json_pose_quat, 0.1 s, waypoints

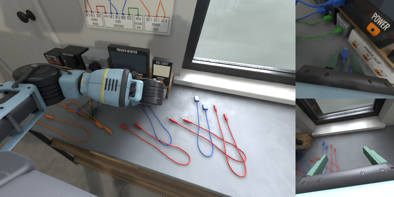R 505 -343 264, 69 11 -71, 15 -99 -1, 110. L 600 190 31, 51 49 -71, 69 -73 0, 36. Base. Head 17 46. Camera 230 24 433, 67 21 -72, 29 -96 0
{"right": {"position": [0.505, -0.343, 0.264], "rotation": [0.033, -0.922, -0.068, -0.379], "gripper": 0.110}, "left": {"position": [0.600, 0.190, 0.031], "rotation": [0.143, -0.859, -0.341, -0.354], "gripper": 0.036}, "base": [0.000, 0.000, 0.000], "head": [0.299, 0.799]}

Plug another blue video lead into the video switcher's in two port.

{"right": {"position": [0.506, -0.343, 0.264]}, "left": {"position": [0.601, 0.190, 0.024], "rotation": [0.139, -0.861, -0.336, -0.357]}, "head": [0.294, 0.799]}
